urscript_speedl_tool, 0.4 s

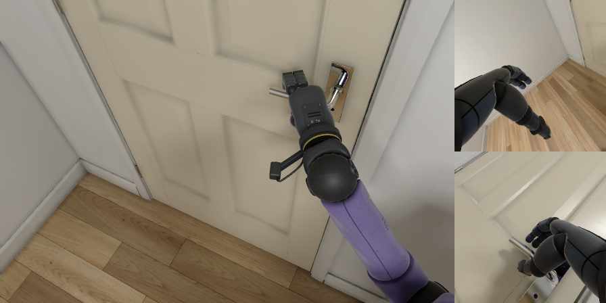R 89 516 484, -2 64 77, -12 -77 63, 38, tips 17 15 105, 26 69 106, 7 69 106. L -153 337 6, 0 100 0, 89 0 -47, 83, tips 17 11 104, 26 -92 107, 7 -92 107. Camera 1541, -6 81 58, 100 7 0

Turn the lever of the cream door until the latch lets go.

speedl(in_tool([-0.008, 0.005, 0.063, -0.27, -0.34, 0.40]), a=5) # right
rq_move(113) # right
set_thumb([0.000, 0.000, 0.000]) # right
set_index([0.000, 0.000, 0.000]) # right
set_middle([0.000, 0.000, 0.000]) # right
speedl(in_tool([0.000, 0.000, 0.000, 0.00, 0.00, 0.00]), a=5) # left
rq_move(0) # left
set_thumb([0.000, 0.000, 0.000]) # left
set_index([0.000, 0.000, 0.000]) # left
set_middle([0.000, 0.000, 0.000]) # left
